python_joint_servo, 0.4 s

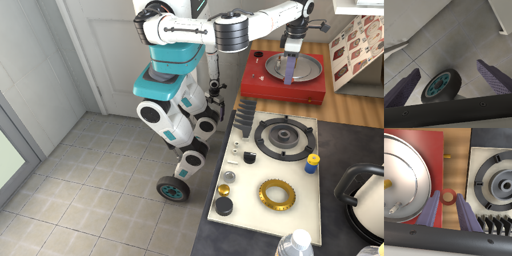R joints 101 24 -100 86 -82 85 -114, 507 -101 914, 3 -1 -100, -10 -100 0, 37. L joints 7 19 -96 22 108 -6 50, 100 318 288, -3 -6 -100, 88 -48 1, 128. Torso joints 318. Base. Camera 463 -1016 1512, -27 67 -69, 95 30 -8
right.servo_j([1.755, 0.426, -1.740, 1.508, -1.425, 1.481, -1.982])
right.gripper.move(0.037)
left.servo_j([0.115, 0.340, -1.680, 0.381, 1.880, -0.101, 0.873])
left.gripper.move(0.128)
torso.move(0.318)
base.move(0.000, 0.000, 0.000)

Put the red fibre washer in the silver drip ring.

right.servo_j([1.765, 0.134, -1.684, 1.250, -1.391, 1.534, -2.008])
right.gripper.move(0.027)
